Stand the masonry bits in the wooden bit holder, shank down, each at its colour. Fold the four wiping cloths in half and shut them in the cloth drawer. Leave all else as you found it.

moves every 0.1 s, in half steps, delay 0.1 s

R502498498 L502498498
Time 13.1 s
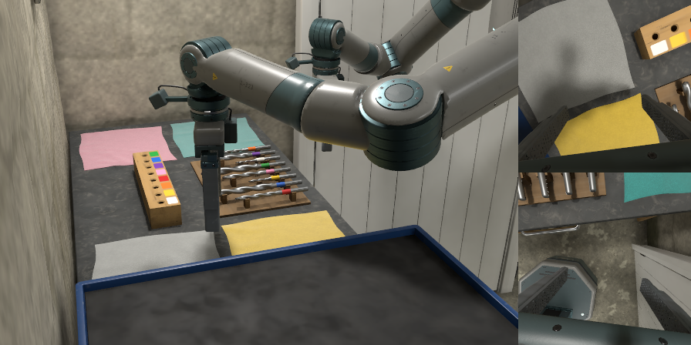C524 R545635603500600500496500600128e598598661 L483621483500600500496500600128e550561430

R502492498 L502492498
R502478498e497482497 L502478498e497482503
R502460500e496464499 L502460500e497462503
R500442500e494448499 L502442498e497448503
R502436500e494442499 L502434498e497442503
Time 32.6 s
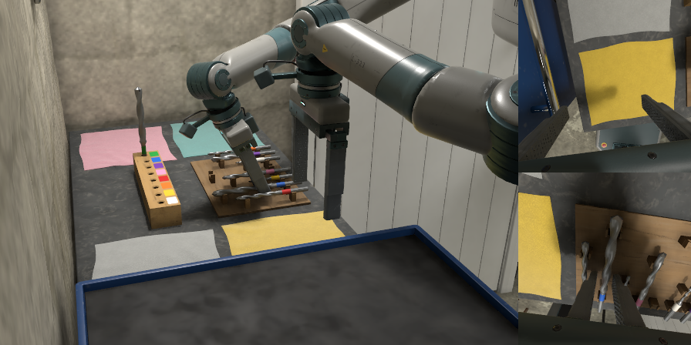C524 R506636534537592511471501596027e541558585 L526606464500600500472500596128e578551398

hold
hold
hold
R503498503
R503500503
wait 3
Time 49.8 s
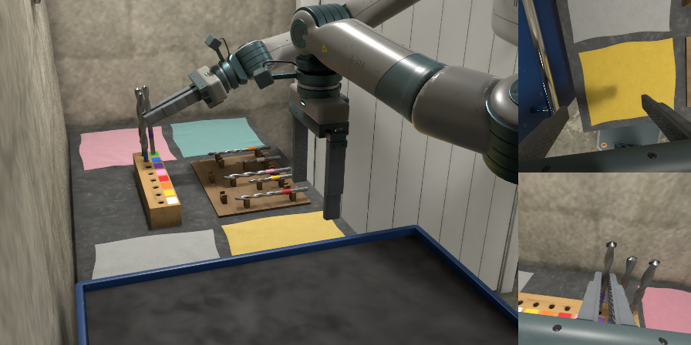C524 R442603552412540473471501596012e558569635 L526606464500600500472500596128e578551398

R494524501
hold
hold
hold
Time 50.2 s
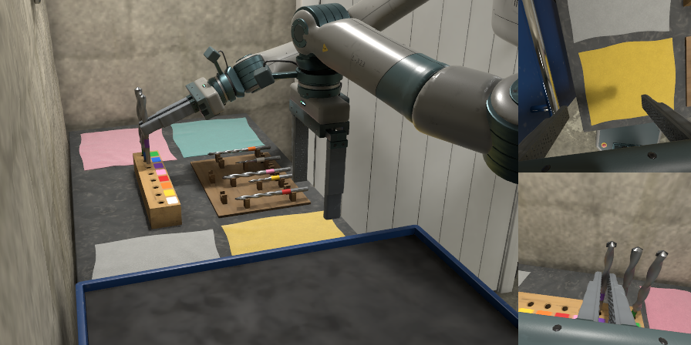C524 R440607552411538473471500596012e559573631 L526606464500600500472500596128e578551398

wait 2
R504498501
R504502501
R503506503
R502510502
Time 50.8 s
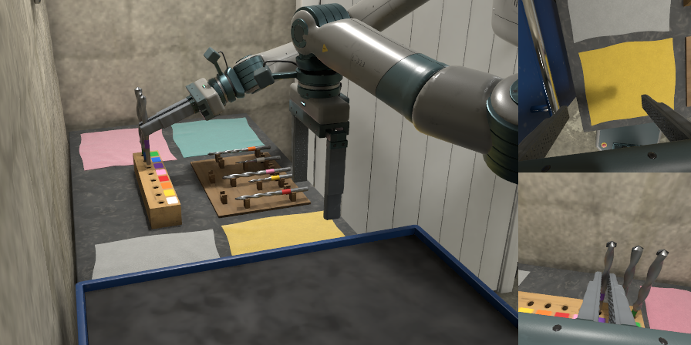C524 R440608552411538473471500596012e559573631 L526606464500600500472500596128e578551398

R502512502
R502514500
R502514500
R504514501
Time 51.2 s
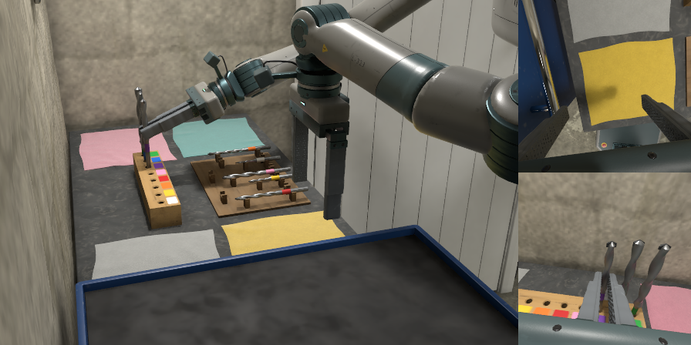C524 R440610552411538473471500596012e560574630 L526606464500600500472500596128e578551398

R504512501
R504512501
R502512500
R502512500
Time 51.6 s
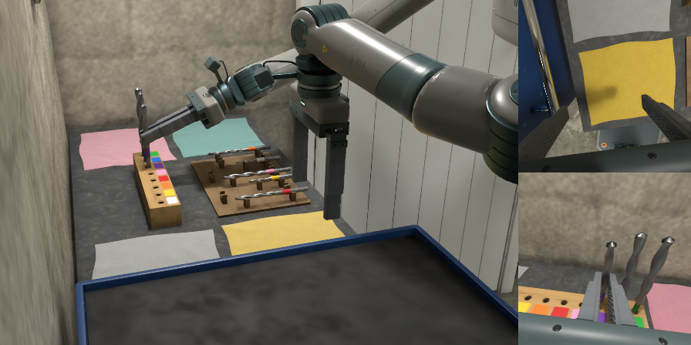C524 R440613552411537473471500596012e561576629 L526606464500600500472500596128e578551398

R502512500
R504512501
R503514503
R503514503
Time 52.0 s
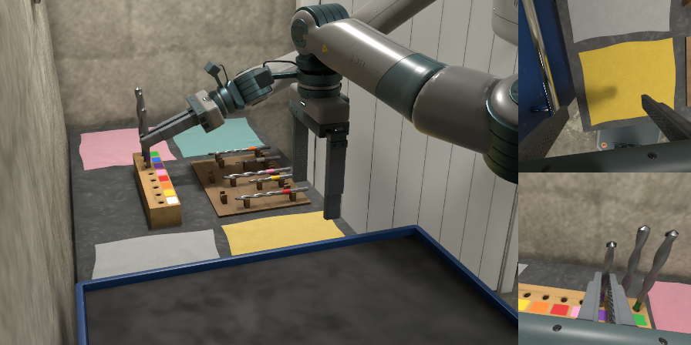C524 R440615552411538473471500596012e561577628 L526606464500600500472500596128e578551398

R504514501
R502512500
R502512500
R502512500
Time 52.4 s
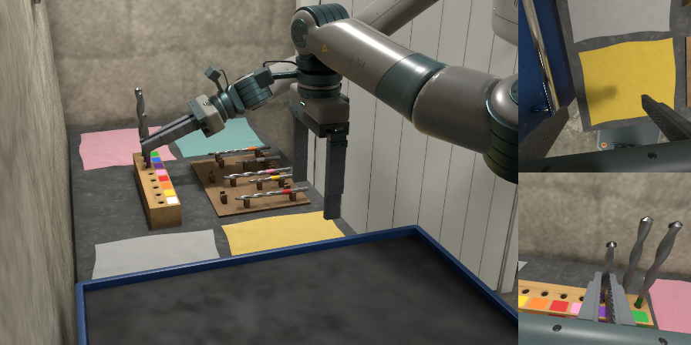C524 R440618552411537473471500596012e562579627 L526606464500600500472500596128e578551398

R504510501
R504510501
hold
R502498502
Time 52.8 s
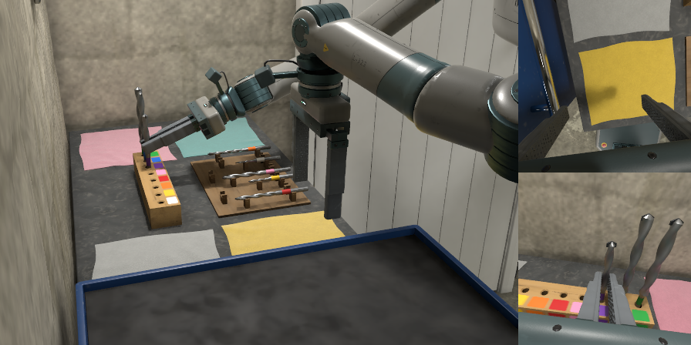C524 R440618552411537473471500596012e563579626 L526606464500600500472500596128e578551398

hold
hold
hold
hold
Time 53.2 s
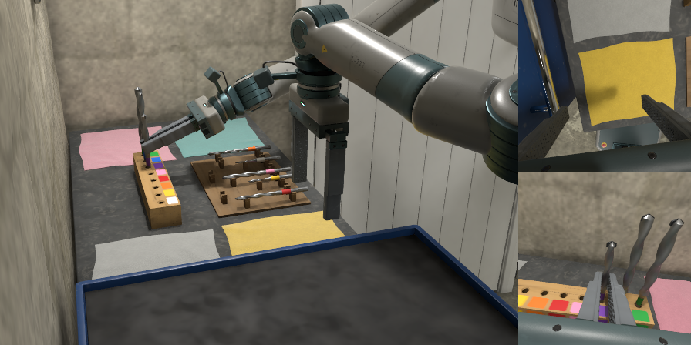C524 R440618552411538473471500596012e562579627 L526606464500600500472500596128e578552398

hold
R502500500500500500510
R502500500500500500509
hold
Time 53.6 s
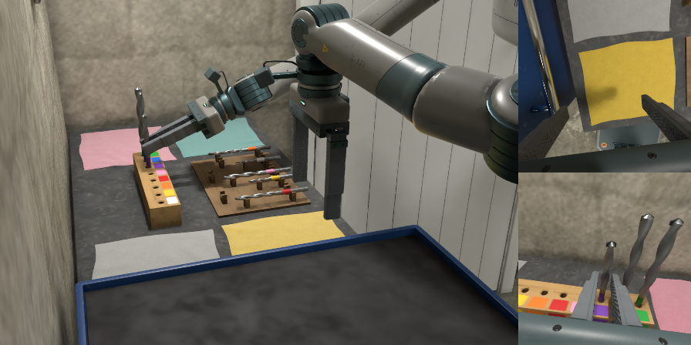C524 R440618552411538473471500596022e562579627 L526606464500600500472500596128e578551398

hold
hold
hold
hold
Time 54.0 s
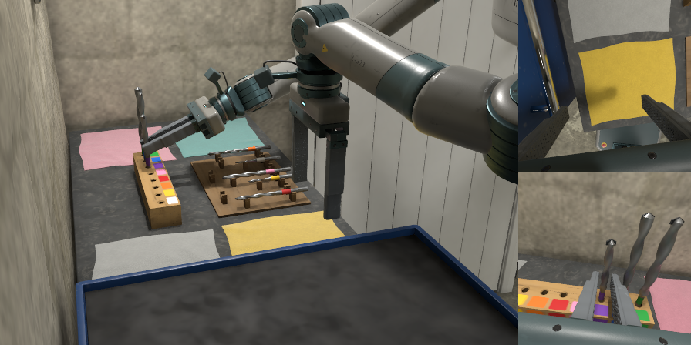C524 R440619552411538473471500596021e562579627 L526606464500600500472500596128e578551398

hold
R515492505
R529486508500500498500
R552478515502500492500
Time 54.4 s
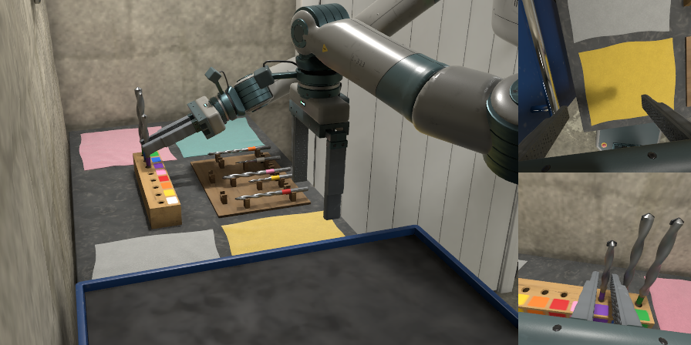C524 R441618552411538473471500596021e563579627 L526606464500600500472500596128e578551398

R570470517503500486500
R582470518507500475500
R587472514509500465500e480440557
R579476511513500458500
